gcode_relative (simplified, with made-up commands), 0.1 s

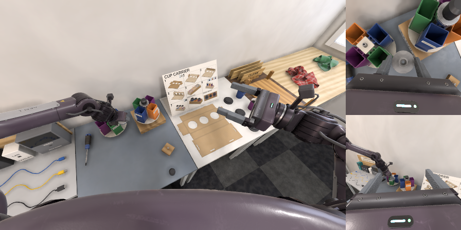R 401 -175 495, 55 83 -7, 83 -55 4, 110. L 541 283 176, 44 -3 -90, -7 -100 0, 56. Base. Camera 127 0 791, 58 -1 -81, -1 -100 0

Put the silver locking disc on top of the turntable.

T2 G91 G1 X9.6 Y24.8 Z-1.0 A-0.3 B0.0 C1.3 S44.3
